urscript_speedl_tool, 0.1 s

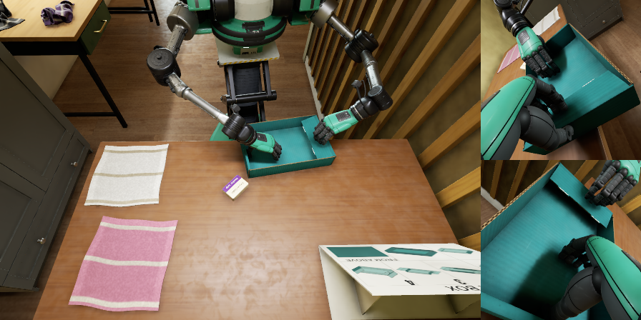R 85 757 524, 2 100 0, 99 -2 16, 76, tips 15 -1 122, 21 90 125, 4 90 125, -13 90 121, -27 92 108. L 311 711 571, -13 99 -2, 97 13 18, 25, tips 15 -26 124, 21 -65 125, 4 -68 125, -12 -63 121, -27 -65 110. Base. Camera 774, 0 84 55, 100 0 0

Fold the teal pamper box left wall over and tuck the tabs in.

speedl(in_tool([0.000, 0.000, 0.000, 0.00, 0.00, 0.00]), a=5) # right
rq_move(31) # right
set_thumb([0.000, 0.000, 0.000]) # right
set_index([0.000, 0.000, 0.000]) # right
set_middle([0.000, 0.000, 0.000]) # right
set_ring([0.000, 0.000, 0.000]) # right
set_little([0.000, 0.000, 0.000]) # right
speedl(in_tool([-0.002, 0.003, 0.008, -0.31, 0.01, 0.01]), a=5) # left
rq_move(229) # left
set_thumb([0.001, -0.036, -0.009]) # left
set_index([0.001, 0.025, -0.005]) # left
set_middle([0.000, 0.010, -0.009]) # left
set_ring([0.000, 0.000, 0.000]) # left
set_little([0.000, 0.000, 0.000]) # left
set_base([0.000, 0.000, 0.00])
